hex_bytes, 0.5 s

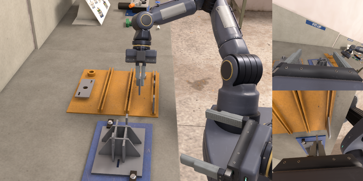R 24 616 1020, -2 87 -50, 100 -1 -6, 5. L 131 413 485, -84 7 54, 50 -26 82, 110. Base. Camera 736, 1 54 84, 100 -2 0

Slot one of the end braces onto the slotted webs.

46A5FBC1B800800800FED8007FC805800800800000800800800
